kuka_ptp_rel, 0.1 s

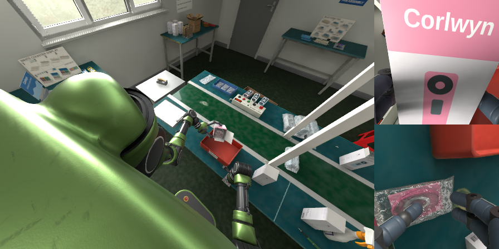R joints -29 2 85 6 -97 29, 464 -27 32, 47 1 -88, 88 1 47, 36, tips 0 -27 145, 12 26 147, -12 26 147. L joints 27 14 67 54 -102 -54, 592 230 178, 61 -78 -10, -59 -37 -72, 65, tips 0 41 145, 12 -41 147, -12 -41 147. Torso joints 701. Base. Camera 85 52 946, 41 40 -82, 70 -71 0

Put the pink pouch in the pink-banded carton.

R: PTP_REL {A1 -0.47, A2 -0.57, A3 0.96, A4 -0.17, A5 -0.31, A6 0.53}
R: GRIP(37.7)
L: GRIP(50.3)
